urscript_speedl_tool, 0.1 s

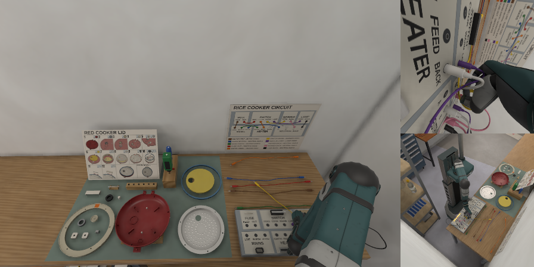R 510 888 377, 83 54 13, -16 0 99, 0, tips 16 36 107, 18 56 110, 7 45 63. Base. Camera 940, 0 66 75, 100 0 0

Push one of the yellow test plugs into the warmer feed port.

speedl(in_tool([0.010, -0.003, -0.004, 0.00, 0.00, 0.00]), a=5)
rq_move(255)
set_thumb([0.000, 0.000, 0.000])
set_index([0.000, 0.000, 0.000])
set_middle([0.000, 0.000, 0.000])
set_base([0.000, 0.000, 0.00])
